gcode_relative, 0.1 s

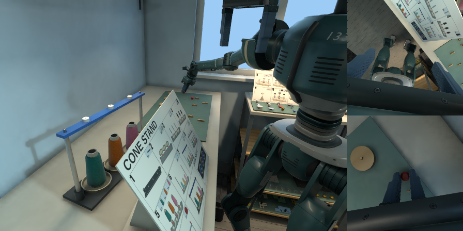R 34 -870 851, 17 -39 -91, -90 -44 2, 16. L 352 -9 1257, 0 0 -100, 0 -100 0, 110. Base. Camera 689 363 1295, -38 -82 -42, -91 41 3

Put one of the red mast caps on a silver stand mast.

T1 G91 G1 X5.4 Y3.3 Z8.8 A0.3 B0.4 C1.0 S0.0
